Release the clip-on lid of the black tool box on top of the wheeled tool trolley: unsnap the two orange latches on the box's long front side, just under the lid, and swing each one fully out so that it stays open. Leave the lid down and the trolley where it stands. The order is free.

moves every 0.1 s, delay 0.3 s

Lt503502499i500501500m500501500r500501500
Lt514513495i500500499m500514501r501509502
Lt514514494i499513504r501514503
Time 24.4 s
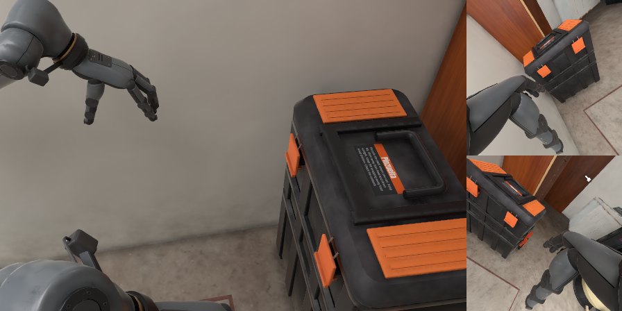C547 R491637296499600500598501518096t517487622i529606624m506607625r482607621e428626218 L447646412500600500402500481096t517513622i529394623m506393625r482393621e348646414

Lt514512494i499514503m500512501r501514502
Lt514508495i499514503m500514500r501514501
Lt515504496i499514502m500514499r501514500
Lt515502496i499514501m500514498r501514500
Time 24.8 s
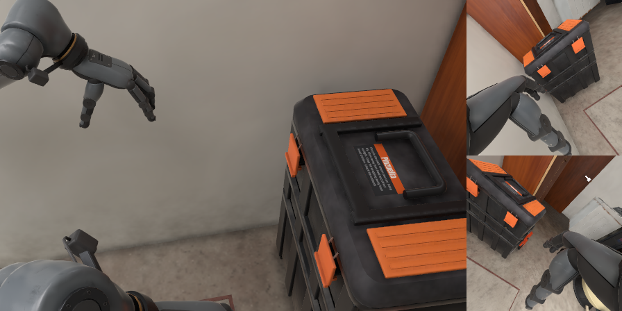C547 R491637296499600500598501518096t517487622i529606624m506607625r482607621e428626218 L447646412500600500402500481096t530522619i528400625m506405626r483403623e348646414

Lt514505493i499514500m500513497r501514499
Lt514506493i499514500m500513497r501513498
Lt514504493i499509499m500513496r501513497
Lt514502493i500505499m500512495r501513497
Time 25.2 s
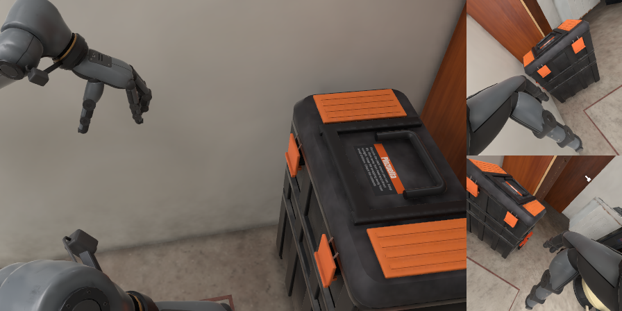C547 R491637296499600500598501518096t517487622i529606624m506607625r482607621e428626218 L447646412500600500402500481083t548522616i526423629m506421624r485421624e348646414

Lt512504492i499506499m500512495r501513496
Lt508505493i499507498m500511495r501512495
Li499507498m500509496r501512495
Lm500509496r501511494
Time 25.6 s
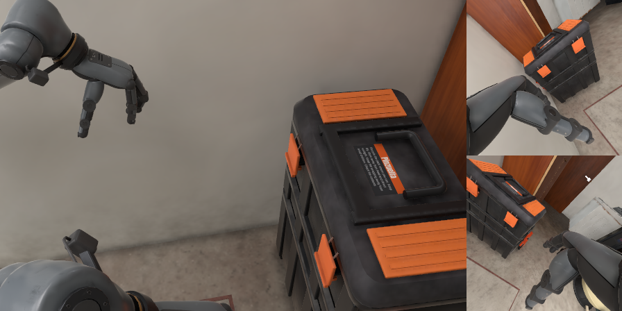C547 R491637296499600500598501518096t517487622i529606624m506607625r482607621e428626218 L447646412500600500402500481067t566520610i525436628m506437619r486437620e348646414

L502501500501502500500i500504498m500508497r501511493
L506502500503505500500i500504498m500508496r501509494
L510504501505508500500i500504498m500508496e506500500
L513506501507512500500i500504498m500506497e508500500
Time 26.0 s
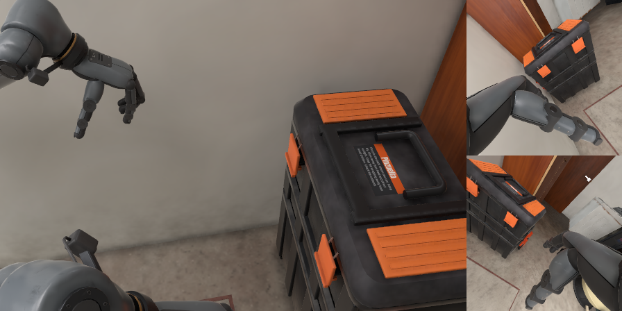C547 R491637296499600500598501518096t517487622i529606624m506607625r482607621e428626218 L448646412500600501402500482061t572524604i524443626m506449614r487452613e348646414

L516507501509515499500i500504497r500501499e509499500
L520508501512517499500i500504498e510498501
L523510502514520499500i500504498e513498501
L526511503516522498500i500504497e514497501
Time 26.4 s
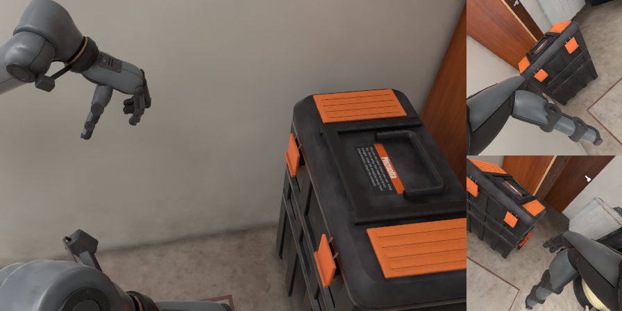C547 R491637296499600500598501518096t517487622i529606624m506607625r482607621e428626218 L452648413500600509400501496054t572524604i524449623m506458610r488459609e351645415

L529511503518525498500e515496501
L531511504520526498500i500502498e516495501
L533511505523527498500i500503497e517495501
L534511506525528497500e517495501
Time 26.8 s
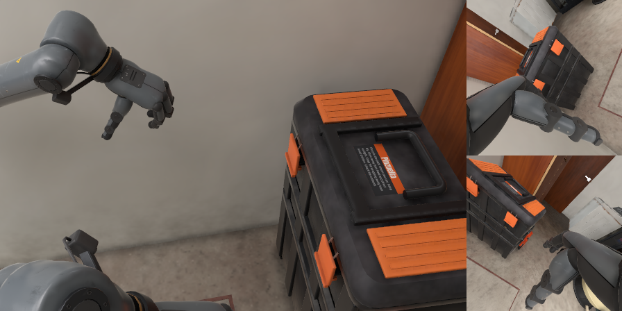C547 R491637296499600500598501518096t517487622i529606624m506607625r482607621e428626218 L464653414508595530404499528051t572524604i523454619m506459609r488459608e357644415

L536510506527530497500i500503497e517494501
L536508507529530497500i500502497e518492500
L537506508531529497500i500502497e518491500
L536504508532529497500i500502497e517491500
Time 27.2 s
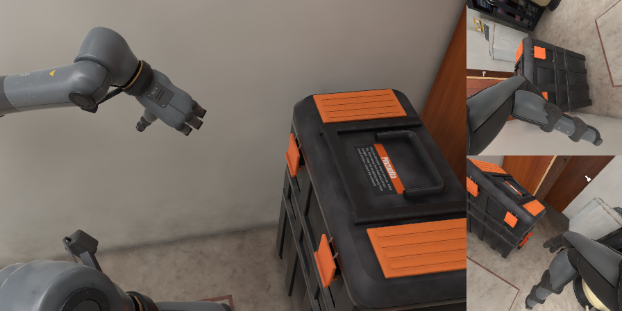C547 R491637296499600500598501518096t517487622i529606624m506607625r482607621e428626218 L479657417529579554424485563050t572525604i523457616m506459609r488459608e365641415

L535502508533529497500i500502497e517491500
L533500508533527497500i500502497e516490500
L531498508533526497500e515490500
L530496508533525497500e515490500
